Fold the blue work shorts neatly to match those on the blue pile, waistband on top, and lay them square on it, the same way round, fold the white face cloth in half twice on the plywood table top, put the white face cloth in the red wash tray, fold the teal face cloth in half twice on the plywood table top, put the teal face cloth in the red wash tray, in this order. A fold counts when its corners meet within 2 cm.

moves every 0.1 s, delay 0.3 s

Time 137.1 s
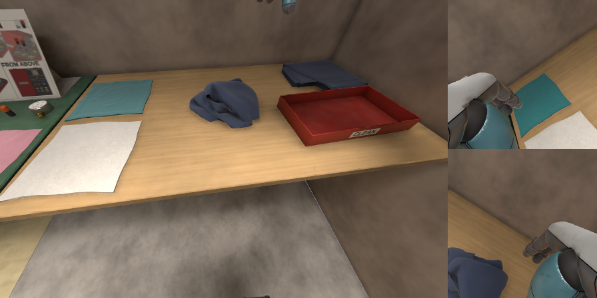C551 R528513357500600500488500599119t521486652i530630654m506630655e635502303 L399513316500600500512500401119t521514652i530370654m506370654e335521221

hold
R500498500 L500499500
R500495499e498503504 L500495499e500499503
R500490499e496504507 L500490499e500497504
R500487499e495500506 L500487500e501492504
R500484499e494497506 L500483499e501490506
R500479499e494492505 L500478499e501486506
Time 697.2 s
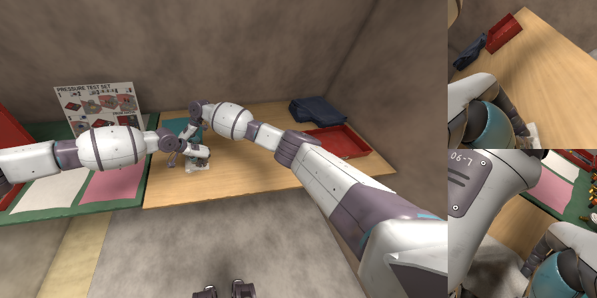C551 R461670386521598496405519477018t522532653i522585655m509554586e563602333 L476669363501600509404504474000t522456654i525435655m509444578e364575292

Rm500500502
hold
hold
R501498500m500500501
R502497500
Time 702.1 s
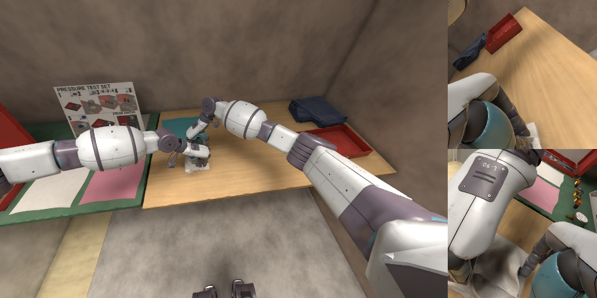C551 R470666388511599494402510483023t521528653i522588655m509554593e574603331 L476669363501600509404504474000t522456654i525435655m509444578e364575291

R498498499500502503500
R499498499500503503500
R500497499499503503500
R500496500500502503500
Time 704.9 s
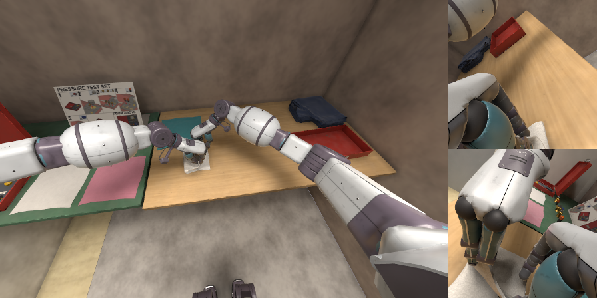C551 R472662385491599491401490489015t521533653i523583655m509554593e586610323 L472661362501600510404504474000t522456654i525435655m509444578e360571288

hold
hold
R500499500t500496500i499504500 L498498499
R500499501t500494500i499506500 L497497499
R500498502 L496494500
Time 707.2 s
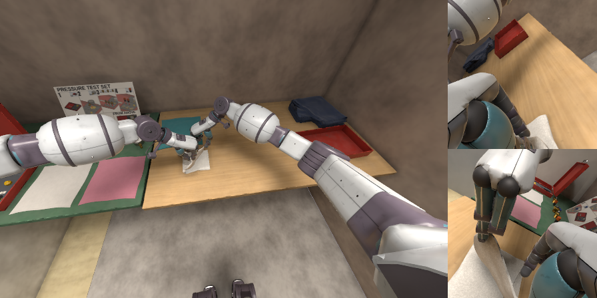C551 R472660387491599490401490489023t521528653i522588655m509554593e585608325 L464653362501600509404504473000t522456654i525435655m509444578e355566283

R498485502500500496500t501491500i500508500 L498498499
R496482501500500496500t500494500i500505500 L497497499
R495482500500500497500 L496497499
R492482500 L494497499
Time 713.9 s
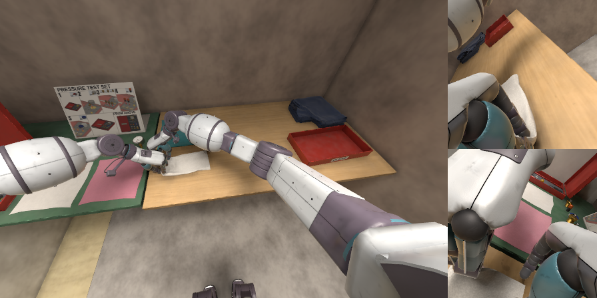C551 R420670374496600491401495487019t521531653i523585655m509554593e542609327 L428665351501600509403503477000t522456654i525435655m509444578e342566258

R500503501
R500503501
R500503500
R500503500
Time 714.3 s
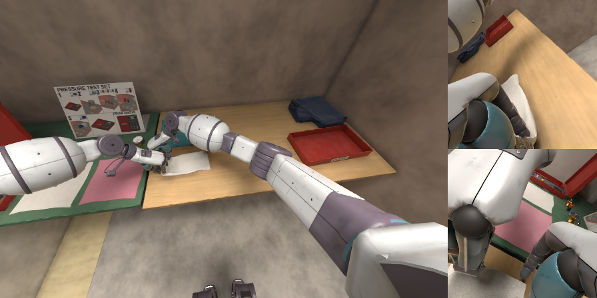C551 R420671374496600491401495487019t521531653i523585655m509554593e542610327 L428665351501600509403503477000t522456654i525435655m509444578e342566258

R500504500
R500504500
R500503500499499501500t500500501
R500504500
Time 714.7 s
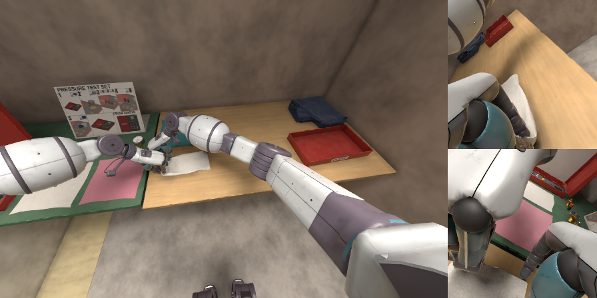C551 R420672374496600491401495487019t521531653i523585655m509554593e542610327 L428665351501600509403503477000t522456654i525435655m509444578e342566258

R500500500500500500500
hold
hold
hold
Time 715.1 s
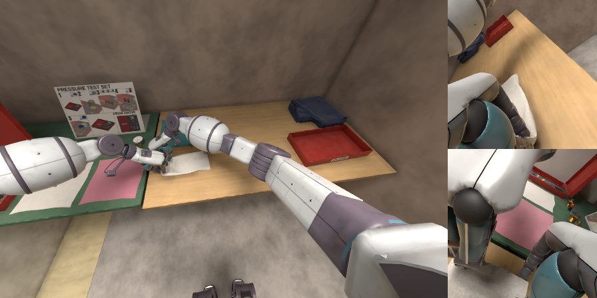C551 R420674374496599490401494486019t521531653i523585655m509554593e541611326 L428665351501600509403503477000t522456654i525435655m509444578e342566258

hold
hold
R500501500500500499500
R499502500501500497500
R499502500501500496500
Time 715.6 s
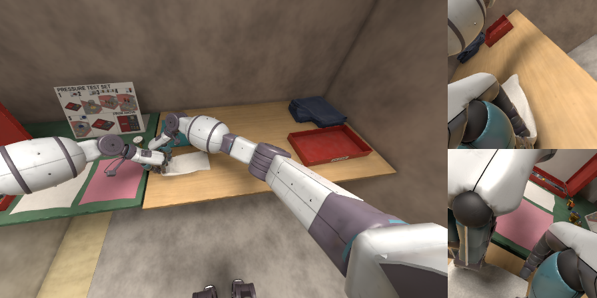C551 R420673374496599491401495487018t521531654i523585655m509554593e541611326 L428665351501600509403503477000t522456654i525435655m509444578e342566258

R499502500500500497500
R500502500500500498500t501499499
R500501500
hold
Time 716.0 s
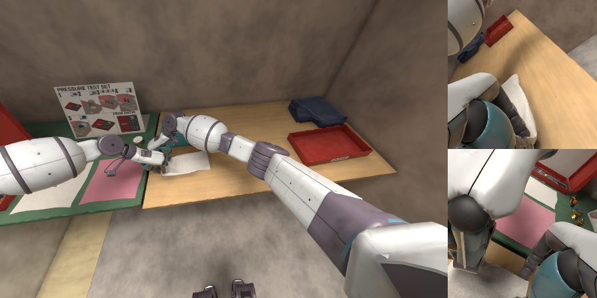C551 R420673374501600491401499487018t521531654i523585655m509554593e540609327 L428665351501600509403503477000t522456654i525435655m509444578e342566258

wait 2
R500501500t500501500i500498499
R500502500t500504500i501494499m500500498
Rt500508499i501492498m500499496
R500502500
Ri500497500m500500496
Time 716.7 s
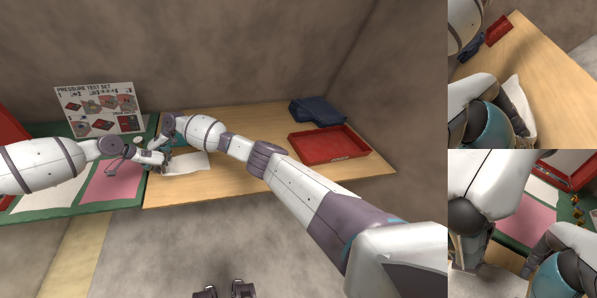C551 R420674374502600491401501487018t522531652i523584654m509554593e539609327 L428665351501600509403503477000t522456654i525435655m509444578e342566258

R500502500t500501500i500501501m500500496
Rt500498501m500500496
Rm500500497
Ri500501501m500501499
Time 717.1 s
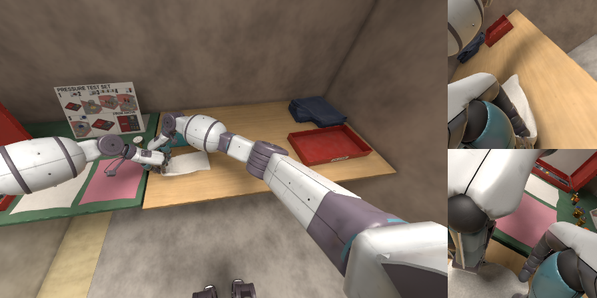C551 R420674374502600491401501487008t522537652i524577653m509554588e539609327 L428665351501600509403503477000t522456654i525435655m509444578e342566258

Ri500502501m500501501
Rm500500503
Rt500501500i500498499m500500504
Rt500505499i500493498m500500501
Rt501510498i501489497m500500497
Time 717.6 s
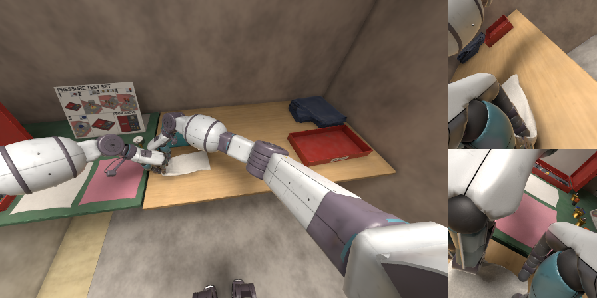C551 R420674374502600491401501487010t522537652i524579654m509554585e539609327 L428665351501600509403503477000t522456654i525435655m509444578e342566258

R500503500t501511497i502490497
Ri501493498m500500496
Rt500505499m500500496
hold
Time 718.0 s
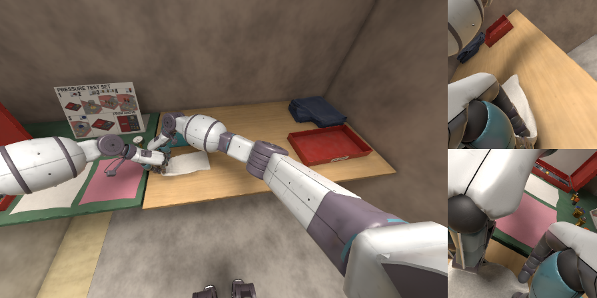C551 R420674374502600491401501487003t522540652i524573653m509554586e539609327 L428665351501600509403503477000t522456654i525435655m509444578e342566258

Rt500505499i501496499m500501497
Rt500505499i501495499
Rm500501498
R500503500t500506499i501494499
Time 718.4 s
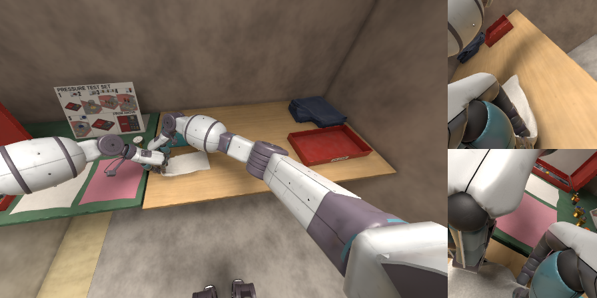C551 R420674374502600491401501487000t523545651i525569652m509554581e539609327 L428665351501600509403503477000t522456654i525435655m509444578e342566258

hold
Rt500507498i501493498
Rt500508498
R500502500
Ri501493498
R500503500
Ri501492498
Rt500509498
Ri501492497
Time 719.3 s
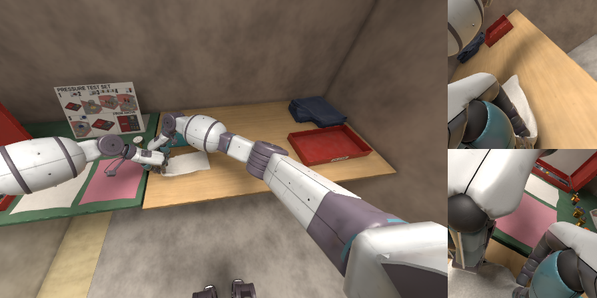C551 R420674374502600491401501487000t523546652i525569653m509556579e539609327 L428665351501600509403503477000t522456654i525435655m509444578e342566258

Rt500510497i501491497
R500503500
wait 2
R500499500
R501497501500500501500
R501495501500500503500
R501492500500500503500t500510497
R502488500500500503500
R503487500
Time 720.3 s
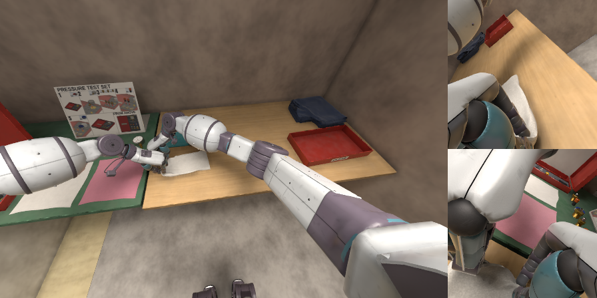C551 R420673374502600491401500487000t522546652i525568653m509556579e539609327 L428665351501600509403503477000t522456654i525435655m509444578e342566258

R504488499
R505489498499500500500
R506489499
R506489499
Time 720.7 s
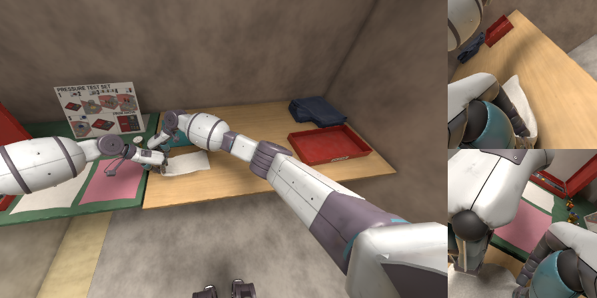C551 R421669374498600492401496487000t522546652i525569653m509556579e542609327 L428665351501600509403503477000t522456654i525435655m509444578e342566258

R506490498
R506491498
R506494499
R504495499
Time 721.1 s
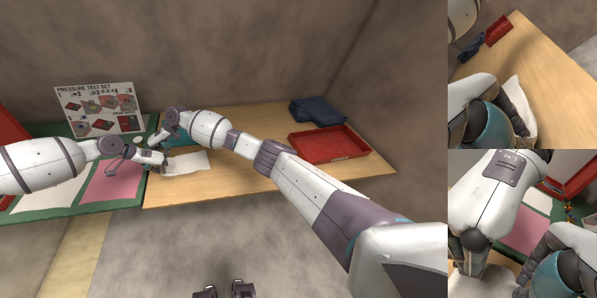C551 R424664373498600491401496487000t522546652i525569653m509556579e546608328 L428665351501600509403503477000t522456654i525435655m509444578e342566258

hold
hold
hold
hold
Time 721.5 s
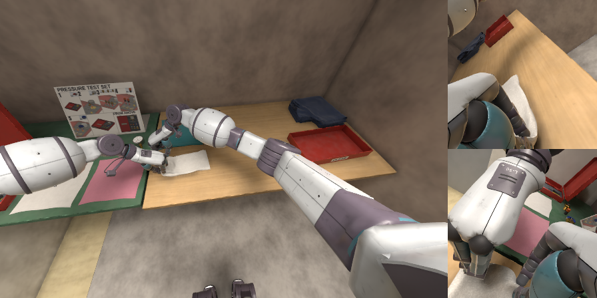C551 R426661373497600491401496487000t522546652i525569653m509556579e549608329 L428665351501600509403503477000t522456654i525435655m509444578e342566258

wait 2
R499504500 L500502500
R498508500 L500503500
R498510500 L499504499
R498510501 L499503499
R498510501 L499504500
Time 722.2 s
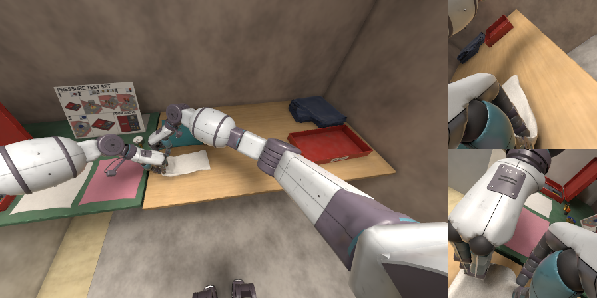C551 R426661373497600491401496487000t522546652i525569653m509556579e549608329 L428665351501600509403503477000t522456654i525435655m509444578e342566258

R499510500 L500504500
R500510501 L500504499
R500509501 L499503499
R500505500 L499502500
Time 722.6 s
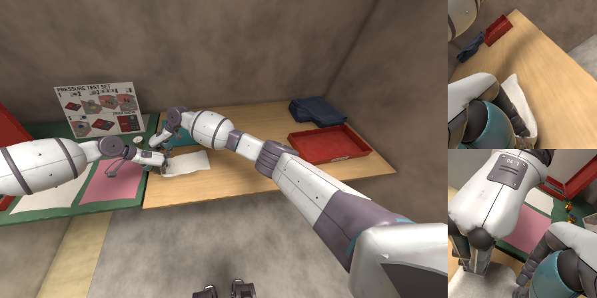C551 R425666373498600491401496487000t522546652i525569653m509556579e547609328 L427667350501600509403503477000t522456654i525435655m509444578e342567258

R500502500
hold
hold
hold
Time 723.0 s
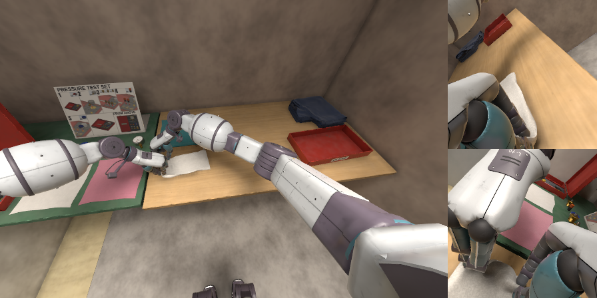C551 R425669373498600491401496487000t522546652i525569653m509556579e546611327 L427668350501600509403503477000t522456654i525435655m509444578e342567258

hold
Rt500501499i500500499m500500502
Rt499489501i498512501m500497507
Rt499482501i497519501m500500509
Rt499483501i497518501m500500507
Ri499509500m500500504
Rt500497500m499500503
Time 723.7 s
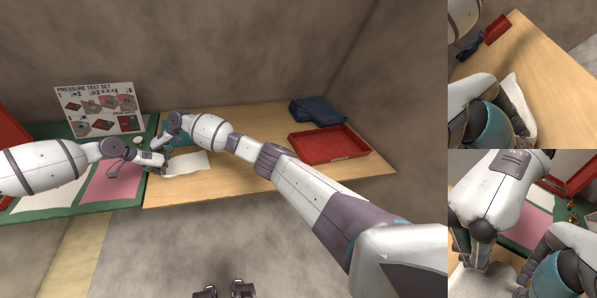C551 R425669373498600491401496487000t522544652i524571653m509555581e546611327 L427668350501600509403503477000t522456654i525435655m509444578e342567258

Rm499500503
Rm500500503
Rm500500503
hold
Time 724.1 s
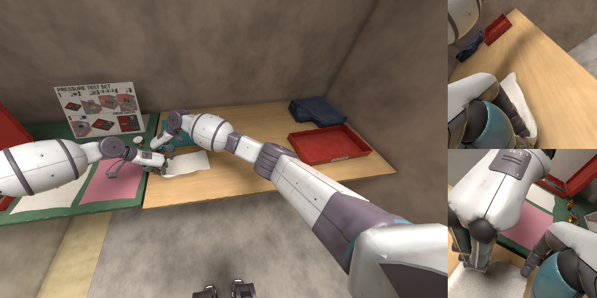C551 R425669373498600491401496487023t521528653i522588654m509554589e546611327 L427668350501600509403503477000t522456654i525435655m509444578e342567258

hold
R500499500
R500497500
R501496500
R501496500
Re502496503
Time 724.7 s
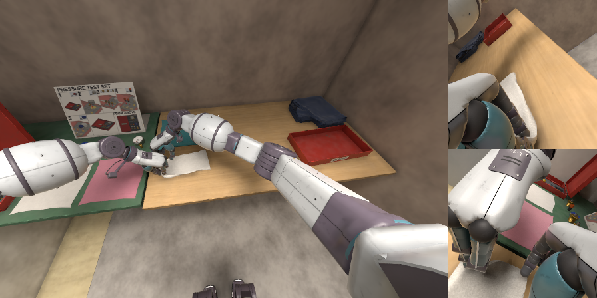C551 R425669373498600491401496487023t521528653i522588654m508554593e546611327 L427668350501600509403503477000t522456654i525435655m509444578e342567258

hold
hold
hold
Lt501482494
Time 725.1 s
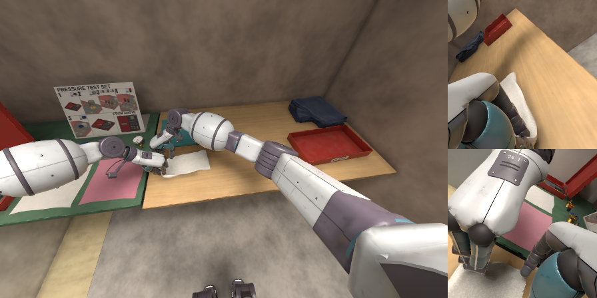C551 R425667373498600491401496487023t521528653i522588654m508554593e547610328 L427668350501600509403503477000t522456654i525435655m509444578e342567258

Lt501490496i501508497m500501503
Lt500504498i498491500m500502509
Lt500514499i497479500m500501508
Lt500515500i497477499m500501510
Li498483499m500500507
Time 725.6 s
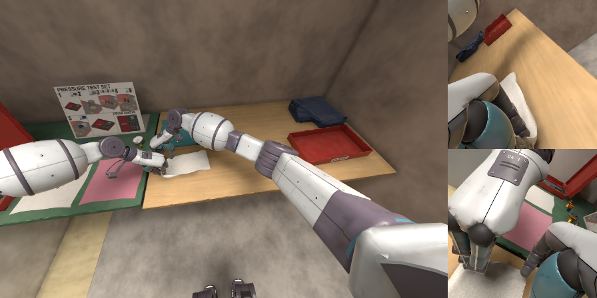C551 R425668373498600491401496487023t521528653i522588654m508554593e547609328 L427668350501600509403503477000t522456654i525435655m509444579e342567258

Lt499505500i499494499m500501504
Lt500501500m500499502
Li500501500
hold
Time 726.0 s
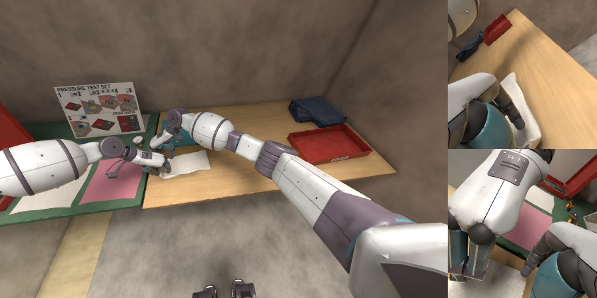C551 R425668373498600491401496487023t521528653i522588654m508554593e547609328 L427668350501600509403503477020t522471653i522413655m509446591e342567258

hold
R500493500t500501500i500499500 L501493500500499500500
R501485500t501504500i500498500 L502486500
R503483502t500501500i499500500 L505483502500499501500
R507488504500499499500t500501500i500499500 L511487503499499501500
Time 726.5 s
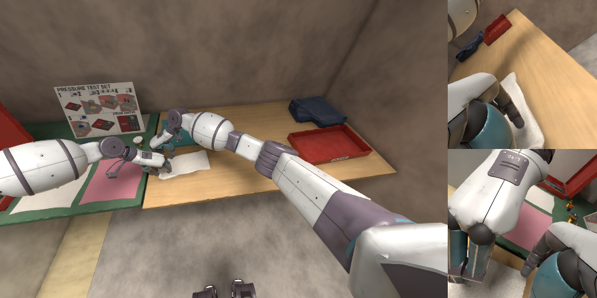C551 R425668373498600491401496487023t521528653i522588654m508554593e547609328 L427668350501600509403503477022t521472653i522412654m509445593e342567258

R516491508500498499500t500499500 L522490506
R527492512500498499500t500499500 L532492509e509499521
R536495514500498499500 L540495510e512500528
R540496515500498499500 L545495512e515502531
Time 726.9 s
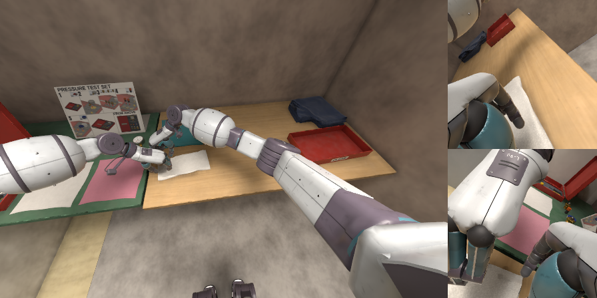C551 R426662374498600491401497486021t521530653i522588654m508554593e549607330 L430662351500600509403502475022t521472653i522412654m509445593e342565259

R540499513500497499500 L544498511e517505531
R537498513500497500500 L541498511e517504529
R535502512499498500500 L539501510e518505528
R535504512499498499500 L539503510e519507527
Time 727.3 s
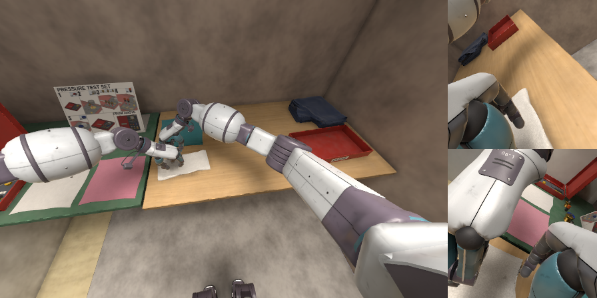C551 R440659379500600492401498483021t521529653i523587654m508554593e558606330 L445660355499600508403502475022t521472653i522412654m509445593e347566270

R534503512500497499500 L538503510e520507526
R533505510500497500500 L537506508e520507524
R529509508 L532508506
R523509507499499500500 L527509505
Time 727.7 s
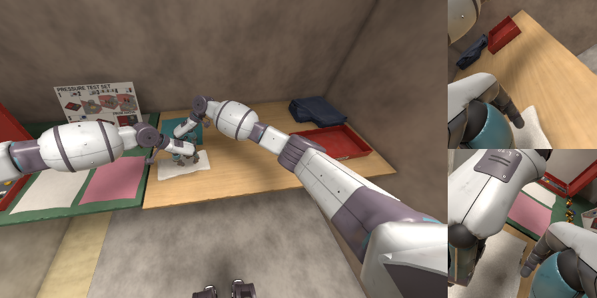C551 R456660384500600492402498480021t521529653i523587654m508554593e568605330 L462660360499600508403502475022t521472653i522412654m509445593e355568282

R516511504 L520511504
R510511502 L513511502
R505507501 L506507501
hold
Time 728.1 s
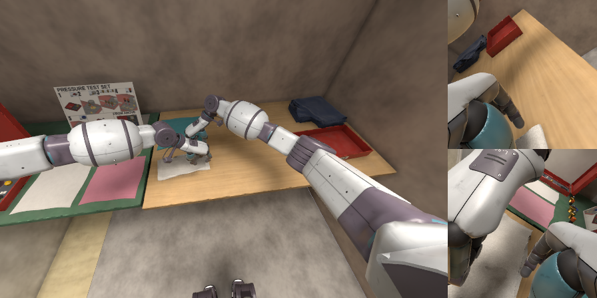C551 R468663388500600491403498477021t521529653i523587654m508554593e575606329 L476663363499600508403501475022t521472653i522412654m509445593e363572292

hold
hold
hold
hold
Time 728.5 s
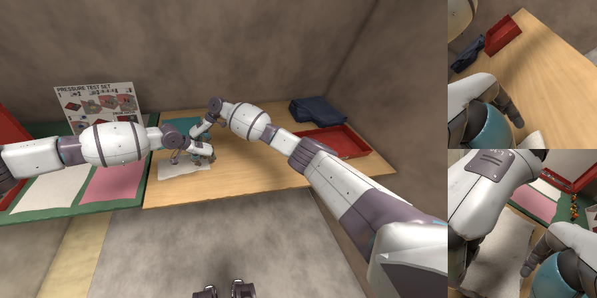C551 R471666389500600491403498477021t521529653i523587654m508554593e576607328 L480666363499600509403502475022t521472653i522412654m509445593e366574294

R500503499 L499503500
R499507498500499501500 L498507500500501500500
R499509497 L497509500500502500500
R499508498500499501500 L497508500500503500500
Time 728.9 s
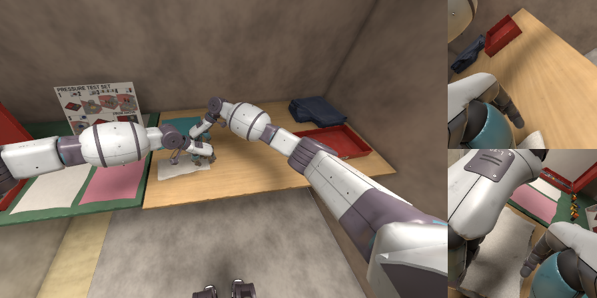C551 R471666389500600491403498477021t521529653i523587654m508554593e576607328 L480666363500600509403502475022t521472653i522412654m509445593e366574294

R500508498500499501500 L497507501
R500508498 L498507500500502501500
R500505498500500501500 L499505500
hold
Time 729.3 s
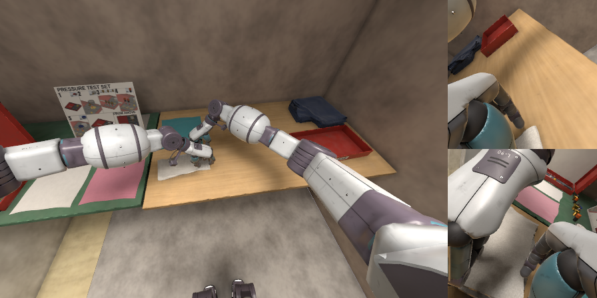C551 R471669388499600491403497475021t521529653i523587654m508554593e576608327 L479669363500600509402502478022t521472653i522412654m509445593e366576294

hold
hold
R500501500 L500501500
R500503500 L500502500e501498502
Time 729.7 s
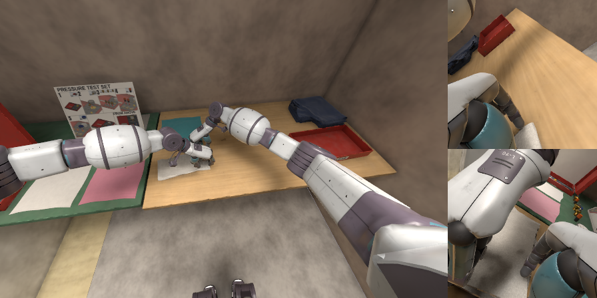C551 R471671387498600491403496475021t521529653i523587654m508554593e576610326 L478671363499600509402501479022t521472653i522412654m509445593e367576294

R500503500 L500503500
R500503500 L500503500
R500503500 L500503500
R500504500 L500503500
R500503500 L500504500
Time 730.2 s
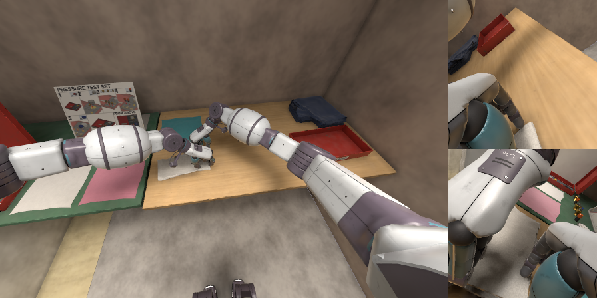C551 R471672387498600491403496475021t521529653i523587654m508554593e575610326 L478672363499600509402501479022t521472653i522412654m509445593e367576294

R500503500499500500500 L499505500t500499500
R500499500500500500500t500501500 L500499500
Rt500505500i500496500m500500499 L500499500
Rt501509499i501492499m500499496
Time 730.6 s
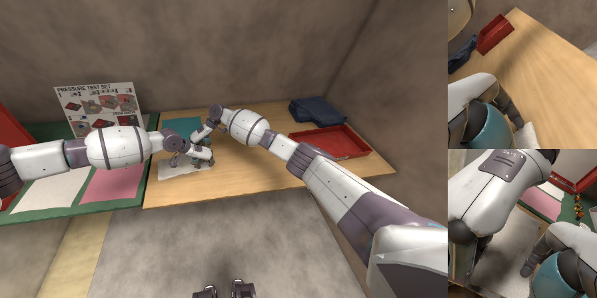C551 R471674387498600491403496475021t521529653i523587654m508554593e575611326 L478673363499600509402501479022t521472653i522413654m509445593e367577295

Rt501510498i501490498
Rt500509498i501491498m500500496
Rt500506499m500500496
Rt500501500i500500501
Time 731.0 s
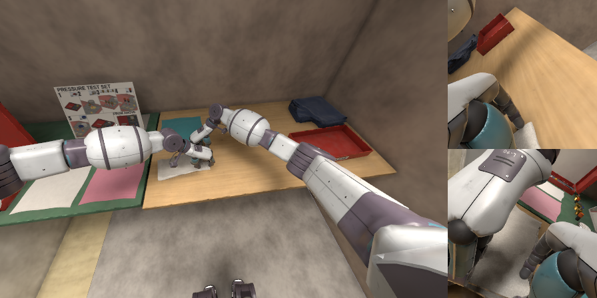C551 R471673387498600491403496475012t522535653i523582654m508554590e575610326 L478673363499600509402501479022t521471653i522413654m509445593e367576294

R499499501499500500500t500498501i500503501
R499497501t500492501i499507501m500500503
Rt499488501i498510501m500502505
R501499500t499488501i498510501m500501505
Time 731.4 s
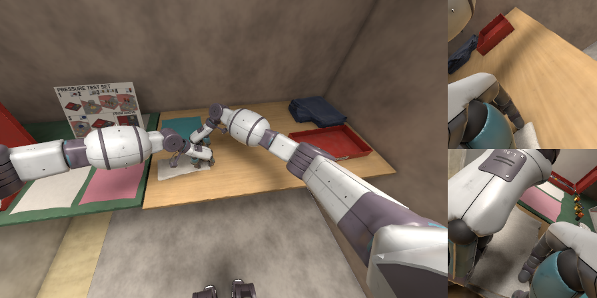C551 R471673387498600491403496475004t522541651i524577653m509553586e575610326 L478673363499600509402501479022t521471653i522413654m509445593e367576294

Ri499506501
Rm500500502
Rm500500502 Lt501500499
hold
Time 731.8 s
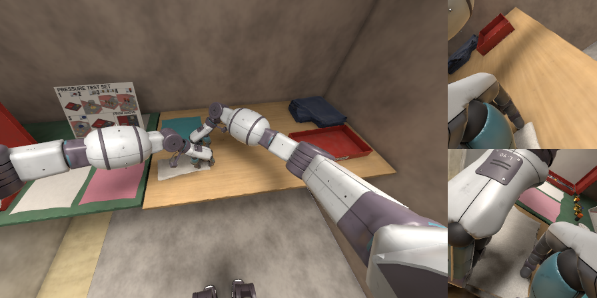C551 R471672387498599490403496475022t521529653i522587654m509554591e575610326 L478673363499600509402501479021t521471653i522413654m509445593e367576294

Lt501500500
hold
Lt501494499i501506499m500500498
Lt501489498i502511498m500501496
Lt501489498i502511498
Lt500494499i500505499m500500496
